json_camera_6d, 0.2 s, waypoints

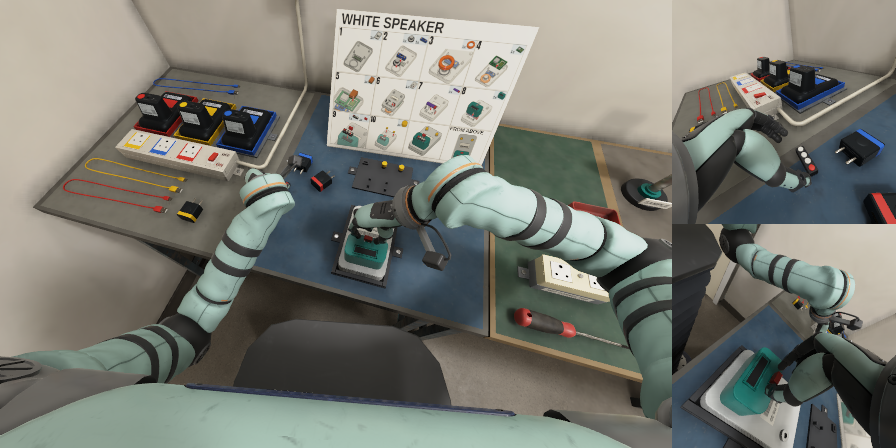R 60 26 484, 1 47 89, -94 -29 16, 14, tips 13 21 104, 13 58 105, 6 37 59. L -152 -104 618, 26 -8 96, 90 39 -21, 57, tips 13 -4 105, 18 -74 105, 3 -74 106. Base. Head 4 54. Camera 539, -1 -47 -88
{"right": {"position": [0.060, 0.026, 0.484], "rotation": [-0.327, 0.837, -0.438, -0.945, -0.287, 0.157], "gripper": 0.014, "thumb": [0.013, 0.021, 0.104], "index": [0.013, 0.058, 0.105], "middle": [0.006, 0.037, 0.059]}, "left": {"position": [-0.152, -0.104, 0.618], "rotation": [0.355, -0.919, -0.171, 0.897, 0.386, -0.215], "gripper": 0.057, "thumb": [0.013, -0.004, 0.105], "index": [0.018, -0.074, 0.105], "middle": [0.003, -0.074, 0.106]}, "base": [0.000, 0.000, 0.000], "head": [0.071, 0.947]}

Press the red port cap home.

{"right": {"position": [0.060, 0.022, 0.478], "rotation": [-0.327, 0.837, -0.438, -0.945, -0.287, 0.157], "gripper": 0.014, "thumb": [0.013, 0.021, 0.104], "index": [0.013, 0.058, 0.105], "middle": [0.006, 0.037, 0.061]}, "left": {"position": [-0.152, -0.104, 0.618], "rotation": [0.355, -0.919, -0.171, 0.897, 0.386, -0.214], "gripper": 0.057, "thumb": [0.013, -0.004, 0.105], "index": [0.018, -0.075, 0.105], "middle": [0.003, -0.074, 0.105]}, "base": [0.000, 0.000, 0.000], "head": [0.071, 0.946]}
